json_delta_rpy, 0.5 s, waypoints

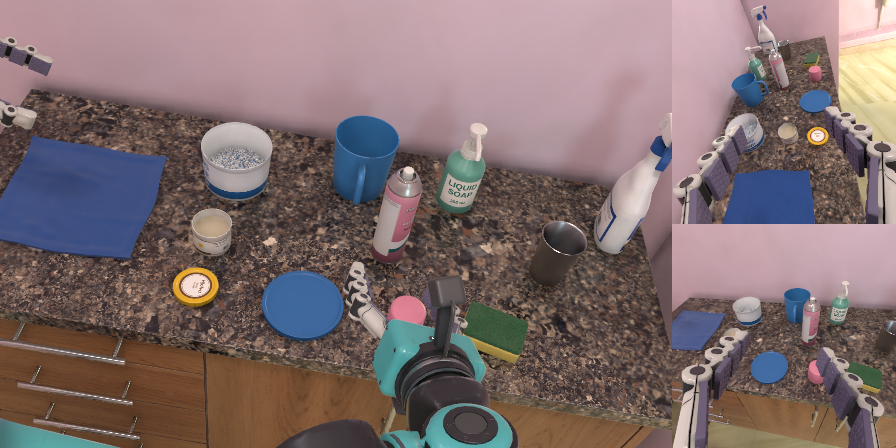R 631 -147 324, 50 76 -41, 75 -62 -24, 76. L 443 328 334, 76 -49 -44, -57 -82 -6, 86. Camera 252 -412 903, 48 47 -74, 78 -61 12

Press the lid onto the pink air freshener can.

{"right": {"position": {"x": 88.8, "y": 32.0, "z": -20.0}, "rotation": {"roll": -12.9, "pitch": 3.0, "yaw": -18.6}}, "left": {"position": {"x": 66.1, "y": -77.5, "z": -40.0}, "rotation": {"roll": 3.6, "pitch": 15.1, "yaw": 18.0}}}
